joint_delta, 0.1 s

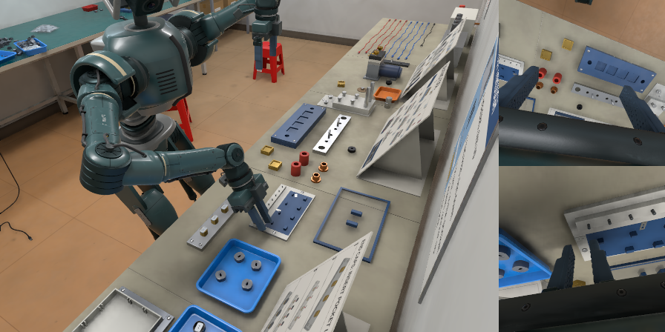R joints 84 51 -108 114 -133 65 -96, 490 -227 32, 47 -7 -88, 13 99 -1, 22. L joints 118 48 -85 117 119 -103 74, 344 172 322, 0 0 -100, 0 100 0, 110. Torso joints 369. Base. Camera 740 -846 725, -33 73 -60, 92 40 -3

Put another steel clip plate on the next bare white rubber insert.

R520485511453630509419500
